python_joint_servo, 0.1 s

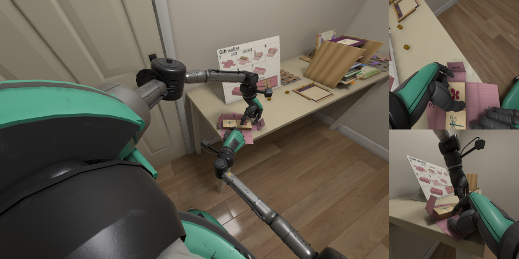R joints 43 -8 -89 65 -52 -61 139, 485 248 19, 60 57 -56, 78 -27 57, 3, tips 17 35 124, 16 62 125, 6 44 75, -9 40 66, -22 39 60. L joints 86 36 -98 59 102 -59 0, 587 205 32, -43 -4 -90, -84 39 38, 48, tips 15 -3 124, 15 -89 125, 7 -43 74, -10 -41 66, -22 -39 59. Torso joints 264. Base. Head 45 45. Camera 100 56 515, 43 50 -75, 70 -71 -7
right.servo_j([0.744, -0.145, -1.550, 1.129, -0.914, -1.068, 2.422])
right.gripper.move(0.003)
right.move_thumb(0.017, 0.035, 0.124)
right.move_index(0.016, 0.062, 0.125)
right.move_middle(0.006, 0.044, 0.075)
right.move_ring(-0.009, 0.040, 0.066)
right.move_little(-0.022, 0.039, 0.060)
left.servo_j([1.498, 0.620, -1.713, 1.023, 1.787, -1.037, -0.003])
left.gripper.move(0.048)
left.move_thumb(0.015, -0.003, 0.124)
left.move_index(0.015, -0.089, 0.125)
left.move_middle(0.007, -0.043, 0.074)
left.move_ring(-0.010, -0.041, 0.066)
left.move_little(-0.022, -0.039, 0.059)
torso.move(0.264)
base.move(0.000, 0.000, 0.000)
head.move(0.780, 0.782)

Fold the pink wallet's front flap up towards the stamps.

right.servo_j([0.751, -0.188, -1.602, 1.026, -1.028, -1.101, 2.482])
right.gripper.move(0.012)
right.move_thumb(0.012, 0.025, 0.125)
right.move_index(0.015, 0.062, 0.126)
right.move_ring(-0.009, 0.040, 0.067)
right.move_little(-0.021, 0.039, 0.060)
left.servo_j([1.491, 0.605, -1.714, 0.994, 1.793, -1.051, -0.015])
left.gripper.move(0.051)
left.move_index(0.015, -0.094, 0.125)
left.move_ring(-0.010, -0.040, 0.066)
head.move(0.778, 0.781)
